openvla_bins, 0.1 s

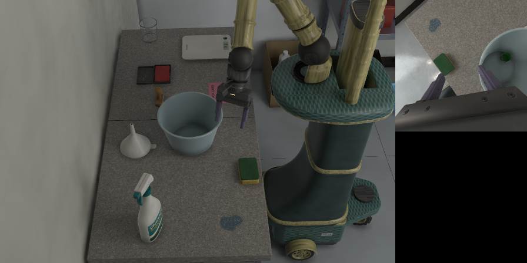R 109 -35 1674, -12 88 46, -92 -28 28, 79. Camera 1409, -3 -67 -74

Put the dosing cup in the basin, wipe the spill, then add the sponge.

135 138 131 129 118 118 195
